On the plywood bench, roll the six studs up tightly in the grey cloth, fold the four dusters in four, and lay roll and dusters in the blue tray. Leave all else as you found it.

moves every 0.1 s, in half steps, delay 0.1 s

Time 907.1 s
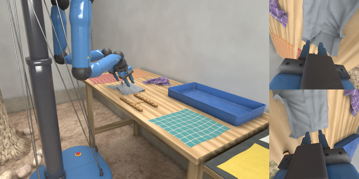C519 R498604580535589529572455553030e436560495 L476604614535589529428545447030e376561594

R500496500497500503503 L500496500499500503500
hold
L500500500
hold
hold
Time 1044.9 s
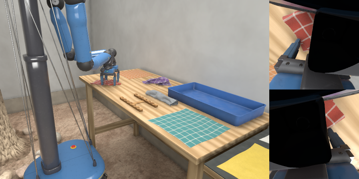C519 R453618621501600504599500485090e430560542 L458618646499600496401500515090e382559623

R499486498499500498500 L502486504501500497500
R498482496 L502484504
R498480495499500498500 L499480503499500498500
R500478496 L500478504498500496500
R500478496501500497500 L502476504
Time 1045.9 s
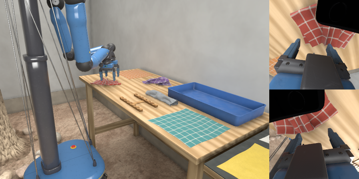C519 R453607618505600503599496485090e429560540 L458607648504600496401504515090e381560624

R499480494 L501480508499500498500
R499484492499500498500 L501482508
R499486492499500498500 L501486508501498497500
R500488489498496496500 L500486509500496496500
R501488488498492496493 L494488511499492498493
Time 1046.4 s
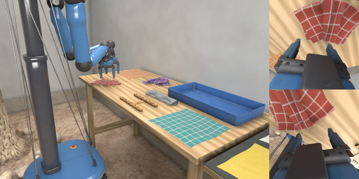C519 R452602616507600503599494485090e428560539 L458602651506600496401507515090e382559624

R504488485499486498500 L488488512499486498500
R509488481499480498485 L484488514501480497485
R515488478498474496500 L479490516501474497500
R516490478498470496478 L474490516501470497485
R521490478499468498500 L467490514501466497500
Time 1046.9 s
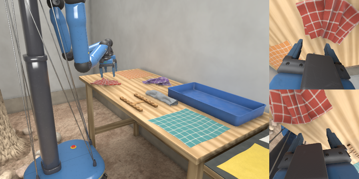C519 R454599612509600503600491501076e428560536 L455599654509600497400509499075e379560624

R525490478499466498490 L462490512503464497490
R527490482498464496500 L459490511504464498500
R530492485500464496491 L456492508502464499491
R533492490500464496500 L456492504502464499500
R534492492498466496492 L455492502502466499492
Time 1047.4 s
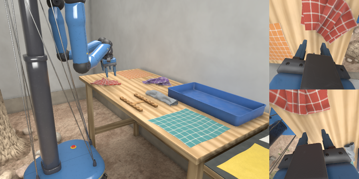C519 R462596606511599506593488533047e427561532 L444596658512599502407512466046e370561620

R531494495499468498500 L458494499502468499500
R530494498499472498495 L461496495502472499495
R524496500499476498500 L467496495502476499500
R519498503501482497500 L474498496502482499500
R512498501501490497500 L486500497503490501500
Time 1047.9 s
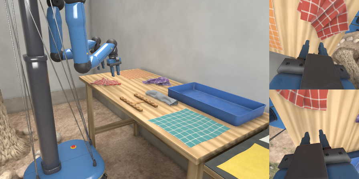C519 R470595605511599508580487559034e428561533 L433595657512599507420514441033e360561614

hold
hold
hold
R500502504498496501500 L499502498498498501500
R500502511498490501500 L499504498
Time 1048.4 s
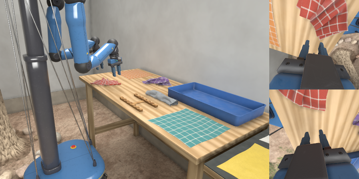C519 R471595605511599509577485563034e428561533 L431595657511599509423514438033e359560614

R501502517497484499500 L499504498498496501500
R501502522497482499500 L499506498498494501500
R502502525496480502500 L501508497498492501500
R501504528496478502500 L500510496496492502500
R502504530497474499500 L498510496496492502500
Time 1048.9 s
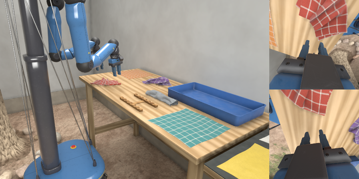C519 R472595610510599508567488574034e431560538 L431596656510599508426512433033e359560614

R501504532497472499500 L498510496496492502500
R503504536496470500500 L498510496496490502500
R503504536496470500500 L498512496496488502500
R503504538496468500500 L500512496496488502500
R502504540496466502500 L500512496497490503500
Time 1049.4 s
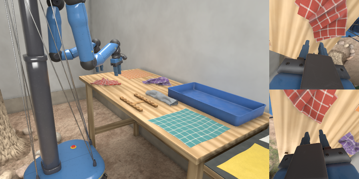C519 R472597620508599506544491589034e434559546 L431600655508600505433509427033e359560614

R501506541496466502500 L500514496497490503500
R502506540496466502500 L498514496496488502500
R502504540496464502500 L498514495496488502500
R502504540496464502500 L498512495497488503500
R502506540498466501500 L500512496497488503500
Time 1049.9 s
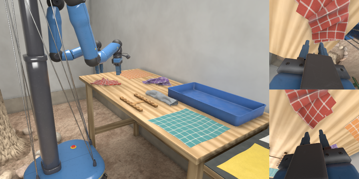C519 R473599631505600504513495599034e438555557 L431603654505600502441505419033e360560614

R502506539498466501500 L500514496497488503500
R502504539498468501500 L498514495496490502500
R501504537498468501500 L498512496496490502500
R502504534498470501500 L498510496497490503500
R504504533498472501500 L500510496497490503500
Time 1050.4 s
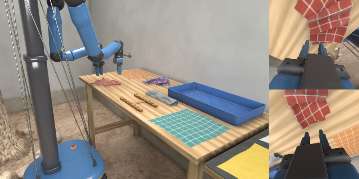C519 R473600642503600502480498598034e442550567 L431607653502600500450501413033e360561615

R503502531499474503500 L500510496498490501500
R501502528499476503500 L498510496498492501500
R502502523498478501500 L498508496499494503500
R501502522498482501500 L499506498499494503500
R500502520501486502500 L499504498498494501500
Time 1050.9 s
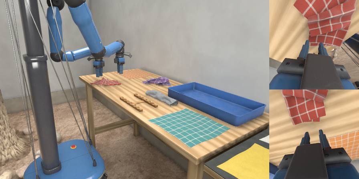C519 R474602650501600501457500590034e444545575 L430610652500600498457498410033e361561615

R499502513501488502500 L499504498498496501500
R501500506500492500500
hold
hold
L500504500
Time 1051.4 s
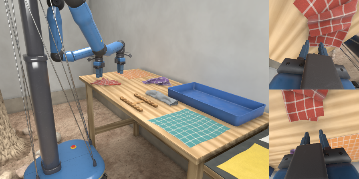C519 R474602653500600500449500586034e445543578 L430611651499600497460496408033e361561615

L502510499
L502512499
L500514500
L500516500
L499518498
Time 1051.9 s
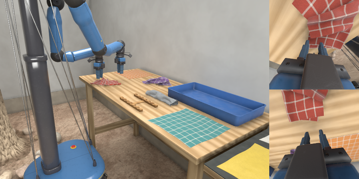C519 R474602653500600500449500586034e445543578 L431614651499600497460496408033e361561615

L501516497
L500514500
L500510500
L500508500
L500508500
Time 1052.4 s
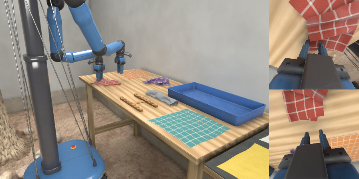C519 R474602653500600500449500586034e445543578 L431618651499600497460496408033e361561615

L500506500
hold
L500504500
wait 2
L501504502500500500493
L502504504500500500490
L502504504
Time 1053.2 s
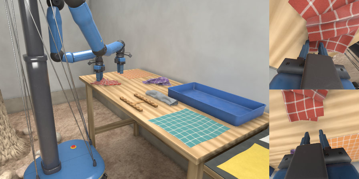C519 R474602653500600501449500586034e445543578 L431619651499600497460497408033e361561615

L502504504498500501490
L502504505498500501490
L501504506500500500490
L500504504500500500492
L500504504500500500493
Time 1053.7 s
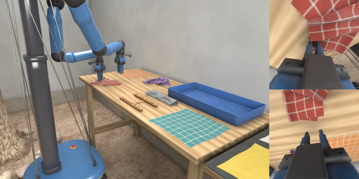C519 R474602653500600500449500586034e445543578 L431619653499600497460497408014e362561616

L502504505500500500494
L503504507
hold
hold
hold
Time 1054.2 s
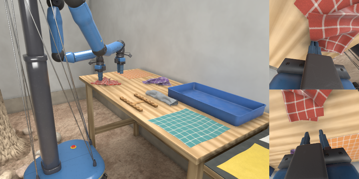C519 R474602653500600501449500586034e445543578 L432619654499600497460497408002e363561616

hold
L498502501
L500500500
L500498500
L500494500
L500492500
L499492498
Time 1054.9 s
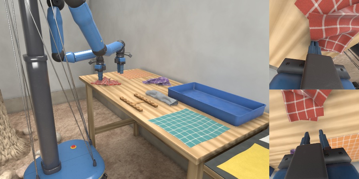C519 R474602653500600500449500586034e445543578 L432618654499600497460497408002e363561616

L498494501501500497500
L496494502502500495500
L495494502507500490500
L495494502509500485500
L492492501510500483500
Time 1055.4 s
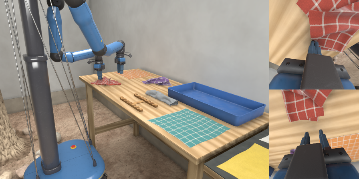C519 R474602653500600500449500586034e445543578 L431616654503600499460501408002e360561614

L491492504511498480500
L491494504512498477500
L491494504514500477500
L491494504513500479500
L493496503512500482500
